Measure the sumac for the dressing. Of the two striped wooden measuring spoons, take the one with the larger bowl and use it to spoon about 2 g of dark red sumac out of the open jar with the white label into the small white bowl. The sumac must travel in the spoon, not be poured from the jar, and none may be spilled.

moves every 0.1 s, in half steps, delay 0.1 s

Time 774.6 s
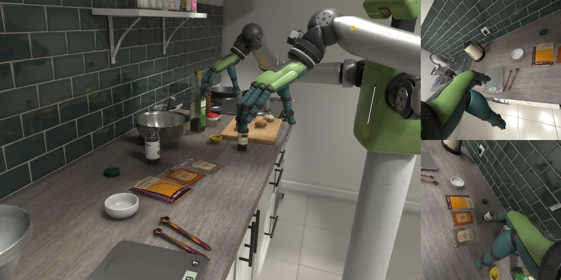C520 R510561537500600500402500478096t515488623i521606624m504606625r487607622l472604602e573552608 L531551422500600500597500523096t515512623i521394624m504394625r487393622l472396602e623524380

hold
Lm500502500
Li498500500m500519499r500511501l500502501
Li496500500m500544485r500542494l502524507
Li495500500m502556462r502564467l506554496
Lm502543456r503553448l507562468
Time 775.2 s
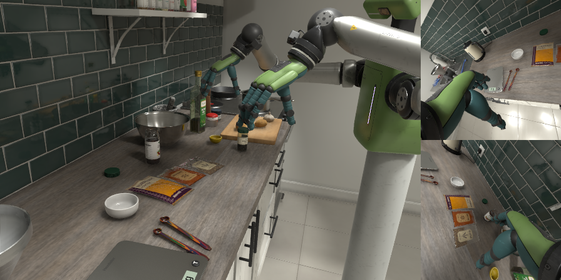C520 R510560537500600500402500478096t515488623i521606624m504606625r487607622l472604602e573552608 L531551422500600500597500523087t515512623i518395624m504426618r487420621l473409608e623524380

Li498500500m502519467r502525453l504539454
Ll501513464
Lm500501493r500500492l501500485
Lm500500496l501500497
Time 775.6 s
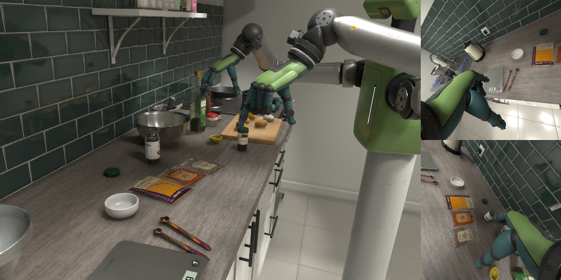C520 R510560537500600500402500478096t515488623i521606624m504606625r487607622l472604602e573552608 L531551422500600500597500523072t515512623i516395624m506456578r490460569l478461564e623524380

Rm500498500 Lr500500498l501500498
Ri498500500m500481499r500489501l500498501
Ri496500500m500456485r500458494l502476507 Ll500500498
Ri495500500m502444462r502436467l506446496 Ll500500498
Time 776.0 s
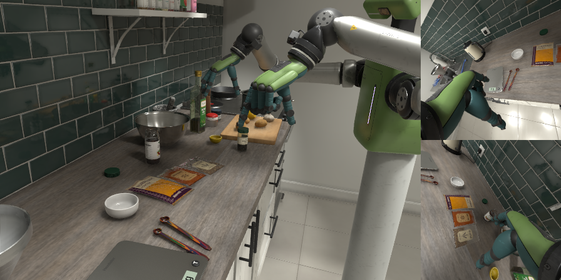C520 R510560537500600500402500478096t515488623i520606624m504595625r487601622l472603603e573552608 L531551422500600500597500523072t515512623i516395624m506456575r490460566l479461562e623524380

Rm502457456r503447447l507438468
Ri498500500m502481467r502475452l504461454
Rm501495486l501487464
Rm500498493l501500485
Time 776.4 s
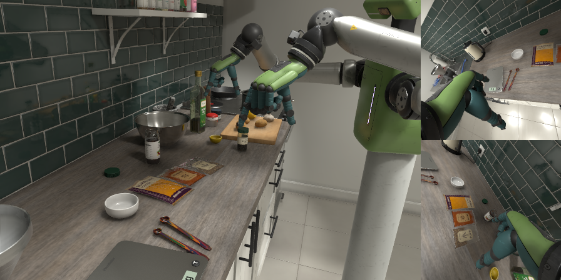C520 R510560537500600500402500478072t515488623i516604624m506544580r490540570l478538570e573552608 L531551422500600500597500523072t515512623i516395624m506456575r490460566l478461560e623524380

Rm500500495r500500498l501500497
Rl501500498 L496500500t500494501i499506501
L488500497t500489501i499511501
Rl500500498 L488500497t500488501i500511501
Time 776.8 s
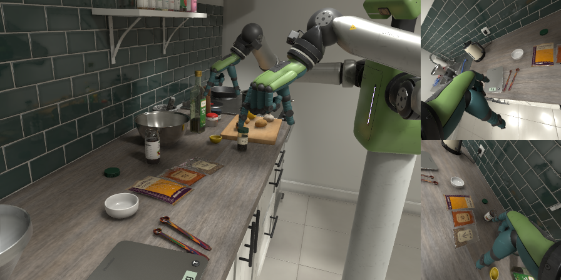C520 R510560537500600500402500478072t515488623i516605624m506544574r490540567l479539563e573552608 L531551422500600500597500523070t515511623i515396624m506456575r490460566l478461560e623524380

Rl500500498 L495500497t500489499i500512495
Lt500490494i500513488
L500500500t500488487i501514483
Lt500489484i501511487
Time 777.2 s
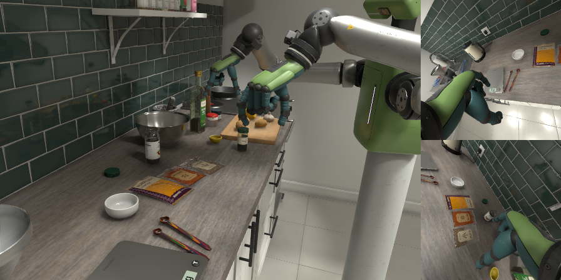C520 R510560537500600500402500478072t515488623i516605624m506544574r490540567l478539560e573552608 L529551422500600500597500523042t515494621i515417617m506456575r490460566l478461560e623522380

Lt501490487i502510493
L501500498t501489493i501510498
L500504493500498500500t501490498i500505500
L498508487503494499500t500495499i500504500
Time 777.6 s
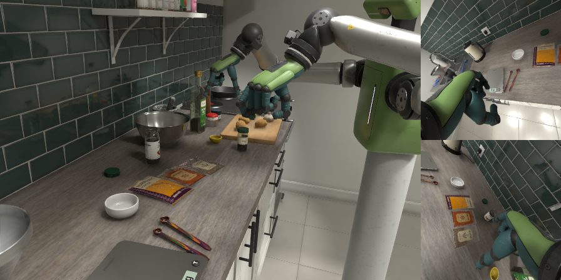C520 R510560537500600500402500478072t515488623i516605624m506544574r490540567l478539560e573552608 L529551422500600500597500523022t516480607i517430607m506456575r490460566l478461560e623522380

L498512480504492498500t500499500e507510497
L499518471505488499500e510512495
L499522467505486499500t500499500e511520493
L500528462507484497500t500500499i500502500m500500499e510526492
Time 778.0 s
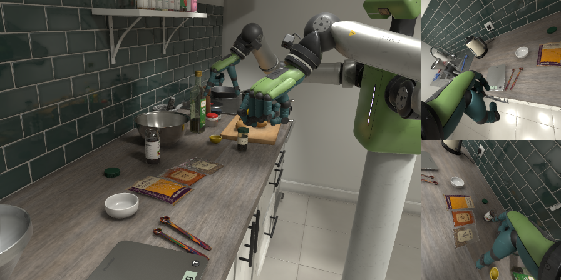C520 R510560537500600500402500478072t515488623i516605624m506544574r490540567l478539560e573552608 L529554417501600503595498530018t517477607i517432608m506456575r490460566l478461560e624525380

L497536458508482498500t500493498i501507497m500500498r500500498l501500498e509528494
L497542458509480496500t501497500i500501500m500501500r501500500l500500499e507532492
L497550458510480495500t501494499i501504498m500500499r500500499l500500499e504536493
L496556460510480495500t500501501i499497502m500500501r500500501l500500501e501540494
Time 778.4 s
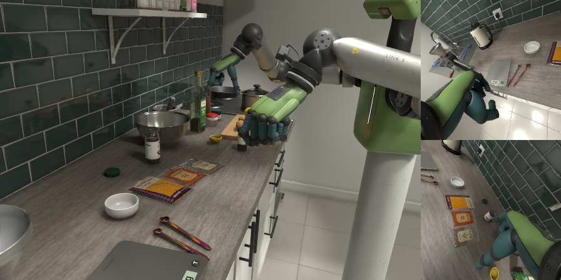C520 R510560537500600500402500478072t515488623i516605624m506544574r490540567l478539560e573552608 L529563408503599510590493542012t517473606i518435607m506457574r490460565l479461559e625531378

L495560466509480494500e498542496
L493568473509480494500e492544498
L489574479510480492500e487546499
L487574487508482491500e480548502
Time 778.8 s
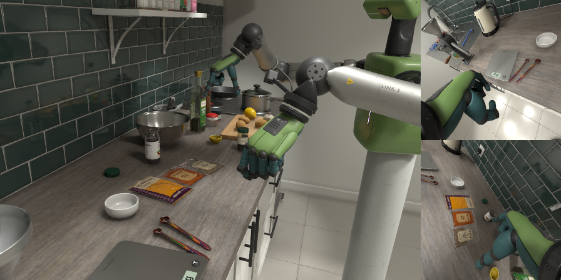C520 R510561537500600500402500478072t515488623i516605624m506544574r490540567l478539560e573552608 L527577401505598518582485555014t517473606i517433608m506457574r490460566l479461560e625540377

L486578496506484490500e474546505
L480574506505486491500e467544508
L477578514503488490500e463540510
L474570519501490491500e458534515
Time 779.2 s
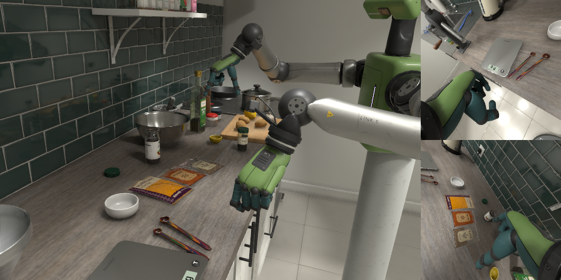C520 R510561537500600500402500478072t515488623i516605624m506544574r490540567l478539560e573552608 L524593401510596524574476563014t517474606i517433608m506456574r490460566l479461560e619550378

L472564527496492491500e453528516
L471556529494494491500e451522519
L470548531492496493500e451514519
L470542531491496495500e450508521
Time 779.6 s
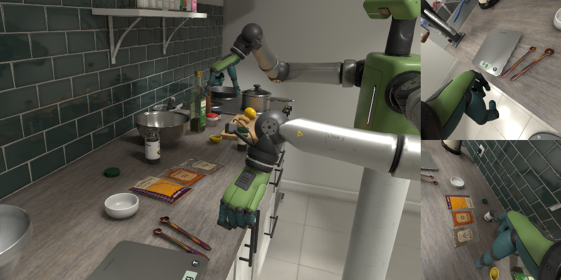C520 R510561537500600500402500478072t515488623i516605624m506544574r490540567l478539560e573552608 L519605406515596523569473567014t517474606i517433608m506456574r490460566l479461560e609557381

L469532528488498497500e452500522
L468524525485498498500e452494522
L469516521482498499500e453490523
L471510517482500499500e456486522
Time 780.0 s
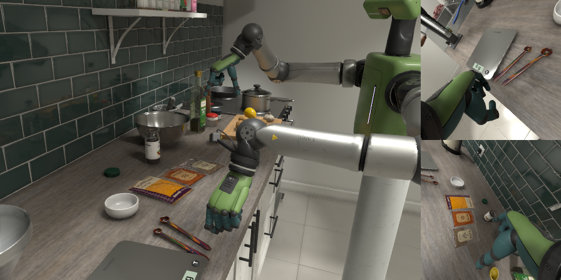C520 R510560537500600500402500478072t515488623i516605624m506544574r490540567l478539560e573552608 L512612412517597515567477571014t517474606i517433608m506456574r490460566l479461560e599557386

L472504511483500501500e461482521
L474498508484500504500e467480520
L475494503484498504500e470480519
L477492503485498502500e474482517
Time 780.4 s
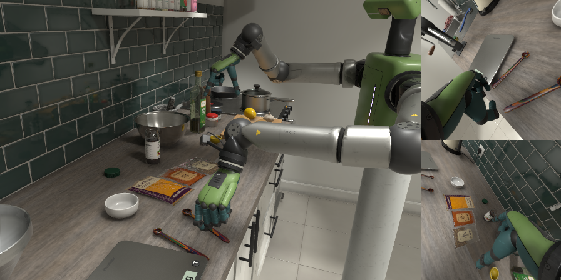C520 R510560537500600500402500478072t515488623i516605624m506544574r490540567l478539560e573552608 L505613414516599501567488573014t517474606i517433608m506456574r490460566l479461560e590553391

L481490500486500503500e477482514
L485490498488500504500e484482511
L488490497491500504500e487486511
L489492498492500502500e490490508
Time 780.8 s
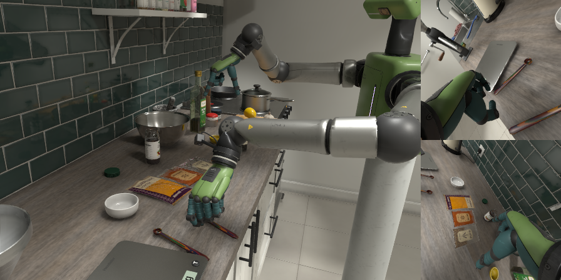C520 R510560537500600500402500478072t515488623i516605624m506544574r490540567l478539560e573552608 L501611414513599491566498575014t517474606i517433608m506456574r490460566l479461560e585549394

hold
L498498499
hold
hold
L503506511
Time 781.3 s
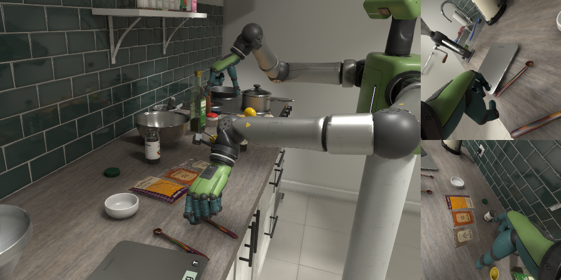C520 R510560537500600500402500478072t515488623i516605624m506544574r490540567l478539560e573552608 L500610413513598489566500575014t517474606i517433608m506456574r490460566l479461560e584548395

L505514522
L509522536
L513530548
L514536558
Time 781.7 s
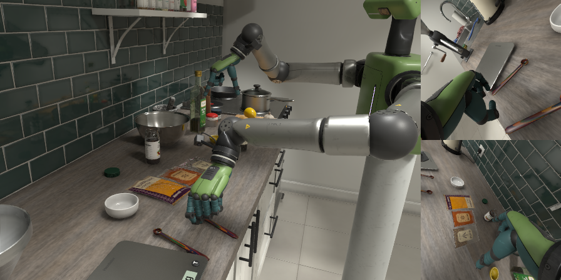C520 R510561537500600500402500478072t515488623i516605624m506544574r490540567l478539560e573552608 L501612416513598489566500575014t517474606i517433608m506456574r490460566l479461560e583549396

L515538560
L512536557500502500500e478510521
L512536549e480508521
L508532533
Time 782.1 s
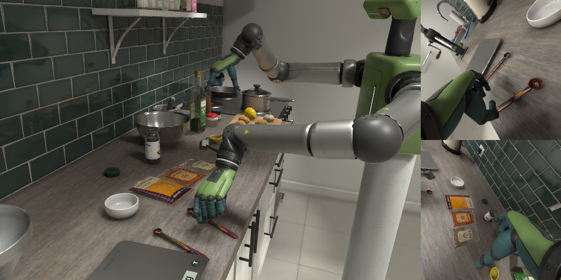C520 R510561537500600500402500478072t515488623i516605624m506544574r490540567l478539560e573552608 L504620429513598488567500575014t517474606i517433608m506456574r490460566l479461560e578552400

L505530519
L502528508
L501524503
L500516500
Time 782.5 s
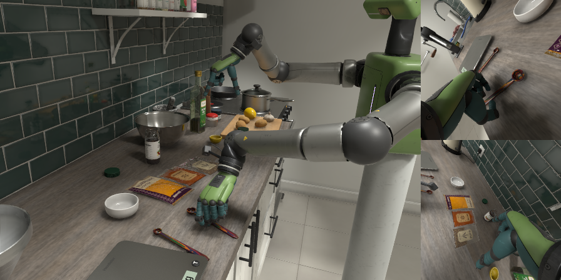C520 R510560537500600500402500478072t515488623i516605624m506544574r490540567l478539560e573552608 L505628435513598488567500574014t517474606i517433608m506456574r490460566l479461560e576555403

L501512498
hold
hold
Lt501498500i500502500
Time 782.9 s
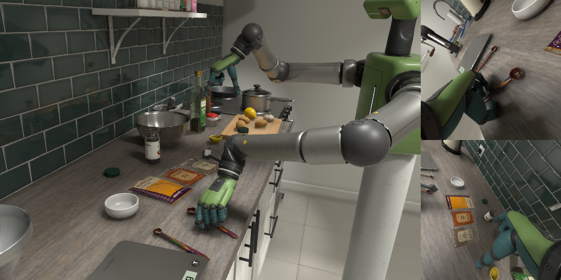C520 R510560537500600500402500478072t515488623i516605624m506544574r490540567l478539560e573552608 L505630435512599488567501574014t517474606i517433607m506456574r490460566l479461560e576556403

Lt501495500i501504500
hold
L502504501i500504501
Lt500498500i500504501
Li500504501
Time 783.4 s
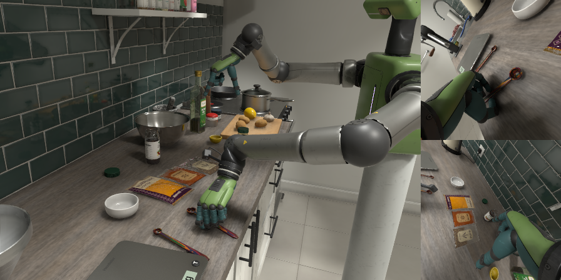C520 R510560537500600500402500478072t515488623i516605624m506544574r490540567l478539560e573552608 L505630435512599488567501574007t518469606i518437607m506457574r490460566l479461560e576556403

Lt500498500i500504501
Lt500497500i500504501
Lt500497500i500504501
Lt500497500i500505500
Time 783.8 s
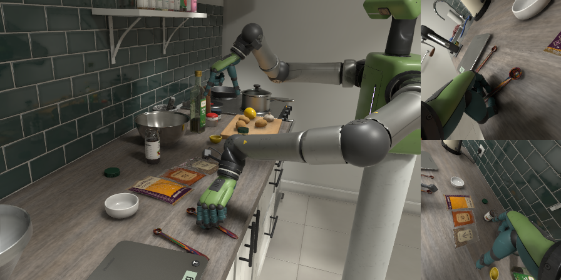C520 R510560537500600500402500478072t515488623i516605624m506544574r490540567l478539560e573552608 L505630435512599488567501574003t517467606i518441607m506457574r490460566l479461560e576556403

Lt500500499i500501499l500500499
Lt501498498i501503498m500500498r500499498l501500498
Lm500500497r500500497l501500497
Lt500497498m500500497
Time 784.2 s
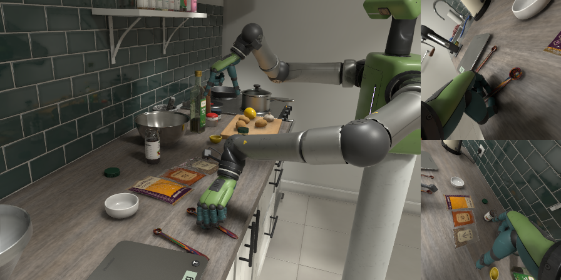C520 R510560537500600500402500478072t515488623i516605624m506544574r490540567l478539560e573552608 L505630435512599488567500574002t518466606i519442607m506457573r490460565l479461559e576556403

Lt500497499m500500497r500500497l501500497
Lm500500497r500500497
Lm500500497l500500498
Rt500503501i499498501 Lm500500497r500500497l500500498
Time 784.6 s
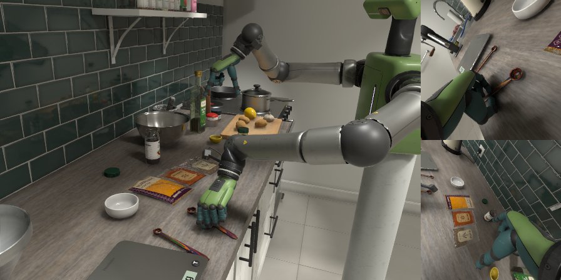C520 R510560537500600500402500478072t515488623i516605624m506544574r490540567l478539560e573552608 L505630435512599488567501574001t518466606i519442607m506456569r490460561l479461556e576556403

Rt500508501i499492501 L502500501
Rt500511501i500488501 L502496501i500503500m500500497r500499498l500499498
Rt500511500i500489500 L501488503
Rt500510498 L500478507500502500500m500499498l500499499
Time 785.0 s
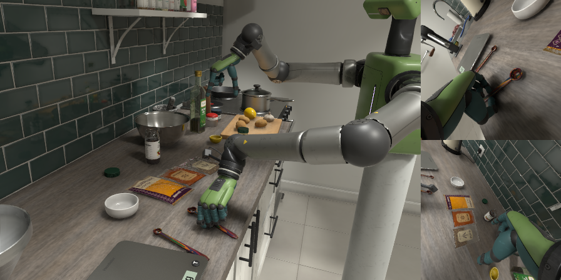C520 R510561537500600500402500478057t515497624i515594627m506544574r490540567l478539560e573552608 L505629435513598488567500574001t518466606i519442607m506456566r490460559l479460553e576556403

Rt500511492i500492491 L503468518500506500500t500498500i500502499m500499500r499498500l500499500
Rt500514484i500488484 L507460530500508500500m500500502r499499501
Rt501510485i501489484 L511462551500514500500l500500501e490482508
Rt500509489i501491489 L515470572500520500500r500500501e482484517
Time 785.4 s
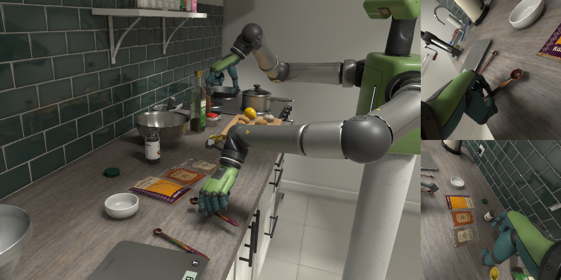C520 R510560537500600500402500478034t516513614i515580614m506544574r490540567l478539560e573552608 L506622440512599488570500571002t518466606i518442608m506456566r490458559l478459553e576554403

Rt501511495i501490496 L519482591500526500500e476492528
Rt501510498i501491499 L522494602501528498500e469500535
Rt501504499i501495500 L522500602499528497500e469504540
Ri500497500 L521506600500528500500e469506544
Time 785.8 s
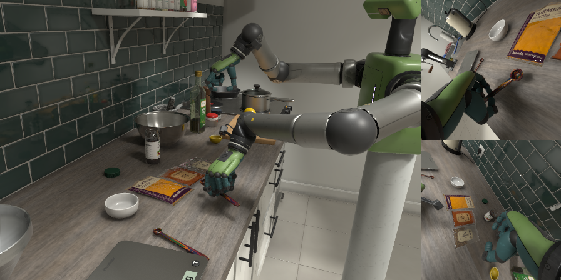C520 R510560537500600500402500478018t517524606i517569608m506544574r490540567l478539560e573552608 L510619460510598486583500556002t518466606i518442608m506456567r490458560l478460554e571552408

L517516588500524500500
L515528572500520500500
Ri500498499l501500499 L512536549500514500500
Rt500507498i501492497m500500498r500501498l501500498 L507538530502508501500
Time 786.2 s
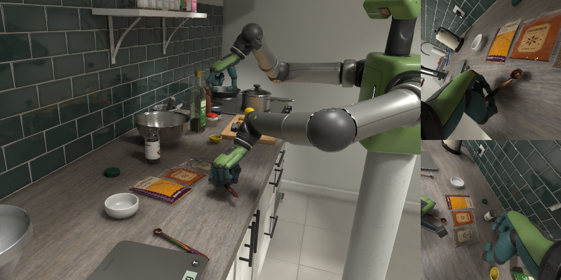C520 R510561537500600500402500478018t517523606i517568608m506544574r490540567l478539560e573552608 L514623478507598484591500541002t518466606i518442608m506456567r490458560l478460554e565554418

Rt500502500i500499500m500500501r500500499l500500499 L502530515503504499500
Rt500506499i501495499m500500499r500500498l500500499 L500522507
Rt500499502i499504502m500500502r500500501l500500501 L501514503
Rt500499501m500500501 L501510498
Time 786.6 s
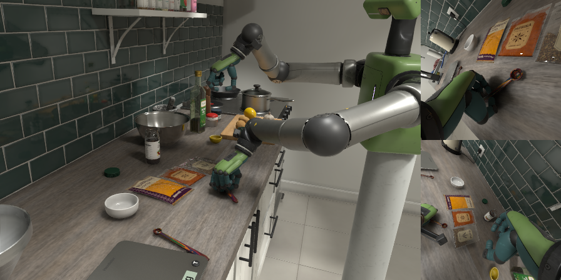C520 R510560537500600500402500478011t517528605i518564607m506544573r490540565l478539559e573552608 L515629481507599484592500538002t518466606i518442608m506456567r490458560l478460554e564558421

Rt500498501
hold
hold
Lt500499500i500501500
Lt500500501i500501500
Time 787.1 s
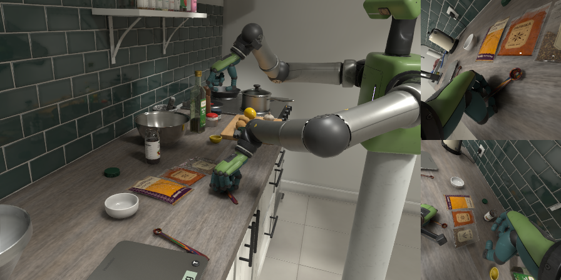C520 R510560537500600500402500478014t517526606i517567608m506544574r490540566l479539560e573552608 L515630481507599485592500538002t518466606i518442607m506456567r490458560l478460554e564558420

Lt500501500i500499500
L500502500498500499500t500502500i500498500
Lt500503500i500497500
Lt500504500i499496500
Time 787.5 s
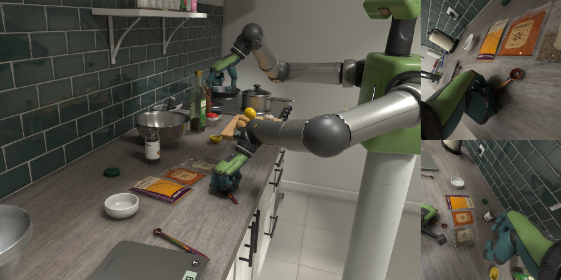C520 R510560537500600500402500478014t517526606i517567608m506544574r490540566l479539560e573552608 L515630481507599484592500538003t517467606i518442607m506456567r490458560l478460554e564558421

Lt500508501i499491500m500500503r500500502l500500502
Lt499509502i498490501m500500505l500500503
Lt500506500i499491501m500500506
Lt500504500i499494501r500500502
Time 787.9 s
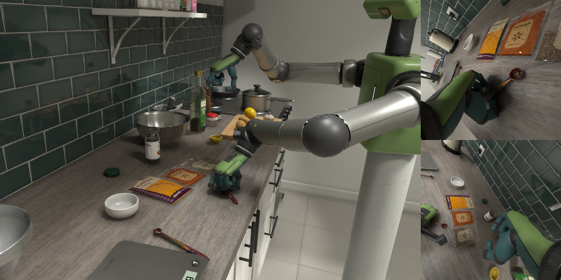C520 R510560537500600500402500478014t517526606i517567608m506544574r490540566l479539560e573552608 L515630481507598484592500538011t517472606i518436607m506456568r490458561l478460555e563558421

Lt500501500m500500503r500501504l501501503
Lt500497499i500502500m500500501l501501502
Lt500494499i501505500m500500497r500501499l501500499
Li501505499r500500497
